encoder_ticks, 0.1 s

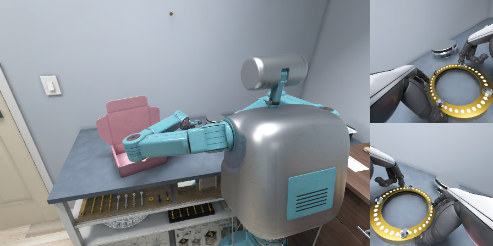R joints 101 8 -100 121 40 -94 137, 460 60 18, 11 34 -93, 96 -27 1, 54, tips 13 0 125, 15 93 125, 6 44 73. L joints 71 67 -64 128 61 -53 54, 493 179 18, -8 -35 -93, -97 26 -1, 55, tips 13 1 124, 14 -94 125, 6 -43 75. Torso joints 163. Base. Camera -433 491 644, 85 -23 -48, -26 -96 -1
3202,2143,910,3419,2503,979,3604,54,13,0,125,15,93,125,6,44,73,2851,2808,1322,3505,2739,1444,2667,55,13,1,124,14,-94,125,6,-43,75,163,0,0,2048

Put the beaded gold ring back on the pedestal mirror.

3201,2142,910,3418,2502,980,3605,38,16,8,126,15,84,126,6,44,69,2850,2807,1321,3506,2738,1445,2669,54,16,0,125,15,-94,126,6,-43,75,163,0,0,2048
